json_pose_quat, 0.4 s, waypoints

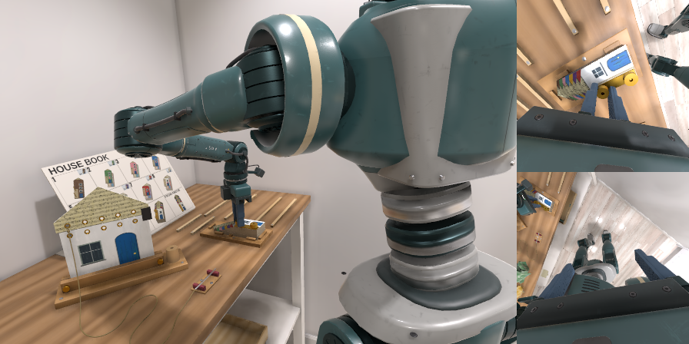R 251 -131 477, 0 0 -100, 0 -100 0, 110. L 457 185 61, 0 1 -100, -100 -7 0, 20. Base. Camera -331 387 438, 91 -31 -27, -34 -94 -5
{"right": {"position": [0.251, -0.131, 0.477], "rotation": [0.001, -1.000, 0.000, 0.000], "gripper": 0.110}, "left": {"position": [0.457, 0.185, 0.061], "rotation": [0.003, -0.731, 0.683, 0.003], "gripper": 0.020}, "base": [0.000, 0.000, 0.000]}

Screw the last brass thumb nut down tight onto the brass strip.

{"left": {"rotation": [0.003, -0.624, 0.781, 0.002], "gripper": 0.010}}
